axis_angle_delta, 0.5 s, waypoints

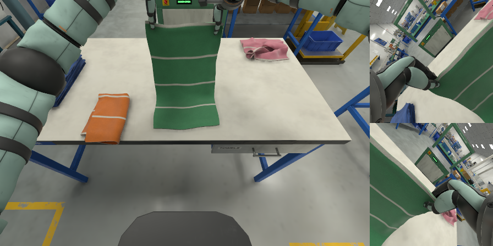R 709 -104 1050, 7 0 -100, 100 0 7, 1, tips 15 34 103, 17 48 105, 3 47 105. L 709 103 1072, 7 0 -100, -100 0 -7, 0, tips 13 -29 106, 17 -41 105, 5 -39 106. Base. Head 0 46. Camera 168 0 1305, 55 0 -83, 0 -100 0

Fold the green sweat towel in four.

right position: 3.6 0.0 -4.0; rotation: 0.00 -1.00 0.00 3.2; gripper: 0.0; thumb: -0.1 1.3 -0.5; index: 0.0 -1.0 -0.4; middle: 0.0 -0.5 -0.2
left position: 3.6 0.0 -4.0; rotation: 0.03 -1.00 0.00 3.7; thumb: 0.2 -2.3 -0.9; index: -0.1 1.3 -0.5; middle: -0.1 0.6 -0.4
base: 0.0 0.0 0.0
head: 0.0 -0.1
